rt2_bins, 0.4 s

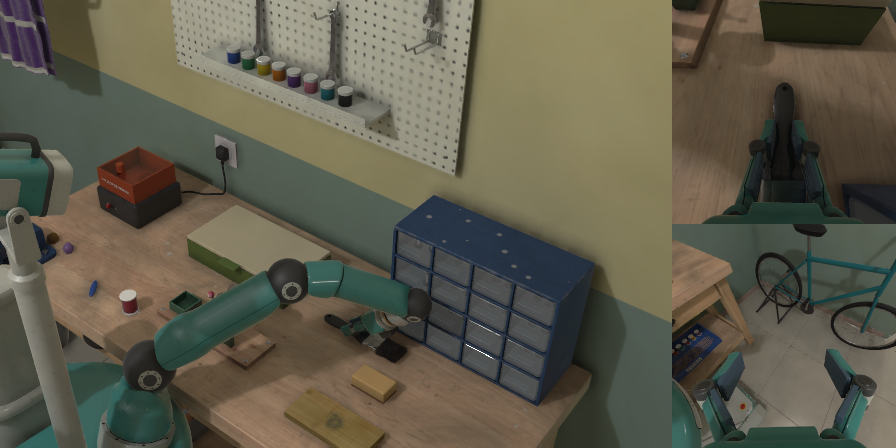R 439 -261 196, 66 49 -56, 62 -78 5, 96. L 204 658 21, -72 -7 -69, -9 100 0, 22. Camera 1175 -429 1379, -56 59 -59, 72 69 1

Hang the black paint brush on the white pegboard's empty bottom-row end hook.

0 128 127 162 128 128 128 0 128 128 162 128 128 128 223
